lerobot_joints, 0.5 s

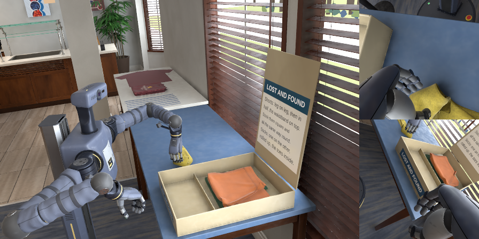R joints 94 118 -71 130 126 -79 -37, 273 -382 178, 0 0 -100, 61 79 0, 26, tips 15 26 124, 21 67 125, 4 68 125, -12 67 122, -28 70 109. L joints 89 52 -86 115 94 -92 -50, 442 233 72, 21 51 -83, 33 76 55, 42, tips 15 -20 124, 21 -76 125, 4 -77 125, -13 -78 122, -28 -81 109. Torso joints 572. Base. Camera 525 -1356 938, -3 93 -38, 100 0 -9
{"right_j1.pos": 93.9, "right_j2.pos": 117.8, "right_j3.pos": -70.6, "right_j4.pos": 129.9, "right_j5.pos": 126.0, "right_j6.pos": -78.7, "right_j7.pos": -37.1, "right_grip.pos": 27, "right_thumb_x.pos": 15.0, "right_thumb_y.pos": 26.2, "right_thumb_z.pos": 124.2, "right_index_x.pos": 20.8, "right_index_y.pos": 67.4, "right_index_z.pos": 125.4, "right_middle_x.pos": 3.5, "right_middle_y.pos": 67.6, "right_middle_z.pos": 125.1, "right_ring_x.pos": -12.1, "right_ring_y.pos": 67.4, "right_ring_z.pos": 121.8, "right_little_x.pos": -27.8, "right_little_y.pos": 69.7, "right_little_z.pos": 109.1, "left_j1.pos": 89.3, "left_j2.pos": 52.1, "left_j3.pos": -85.6, "left_j4.pos": 114.7, "left_j5.pos": 94.0, "left_j6.pos": -91.7, "left_j7.pos": -50.4, "left_grip.pos": 44, "left_thumb_x.pos": 15.2, "left_thumb_y.pos": -19.5, "left_thumb_z.pos": 123.8, "left_index_x.pos": 20.8, "left_index_y.pos": -75.7, "left_index_z.pos": 124.9, "left_middle_x.pos": 3.8, "left_middle_y.pos": -76.8, "left_middle_z.pos": 124.9, "left_ring_x.pos": -12.6, "left_ring_y.pos": -78.4, "left_ring_z.pos": 121.7, "left_little_x.pos": -27.6, "left_little_y.pos": -80.5, "left_little_z.pos": 109.3, "t1.pos": 572.0, "forward.pos": 0.0, "left.pos": 0.0, "turn_left.pos": 0.0}

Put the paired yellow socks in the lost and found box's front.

{"right_j1.pos": 93.9, "right_j2.pos": 117.9, "right_j3.pos": -70.6, "right_j4.pos": 129.9, "right_j5.pos": 126.0, "right_j6.pos": -78.7, "right_j7.pos": -37.1, "right_grip.pos": 27, "right_thumb_x.pos": 14.9, "right_thumb_y.pos": 25.7, "right_thumb_z.pos": 124.2, "right_index_x.pos": 20.8, "right_index_y.pos": 67.5, "right_index_z.pos": 125.4, "right_middle_x.pos": 3.6, "right_middle_y.pos": 68.2, "right_middle_z.pos": 124.9, "right_ring_x.pos": -12.1, "right_ring_y.pos": 67.6, "right_ring_z.pos": 121.8, "right_little_x.pos": -27.8, "right_little_y.pos": 69.8, "right_little_z.pos": 109.2, "left_j1.pos": 87.0, "left_j2.pos": 51.0, "left_j3.pos": -88.2, "left_j4.pos": 115.7, "left_j5.pos": 87.7, "left_j6.pos": -90.7, "left_j7.pos": -47.9, "left_grip.pos": 48, "left_thumb_x.pos": 15.4, "left_thumb_y.pos": -16.2, "left_thumb_z.pos": 123.9, "left_index_x.pos": 20.8, "left_index_y.pos": -77.7, "left_index_z.pos": 125.2, "left_middle_x.pos": 3.3, "left_middle_y.pos": -77.8, "left_middle_z.pos": 125.0, "left_ring_x.pos": -12.7, "left_ring_y.pos": -78.2, "left_ring_z.pos": 121.7, "left_little_x.pos": -27.6, "left_little_y.pos": -81.1, "left_little_z.pos": 109.2, "t1.pos": 572.0, "forward.pos": 0.0, "left.pos": 0.0, "turn_left.pos": 0.0}
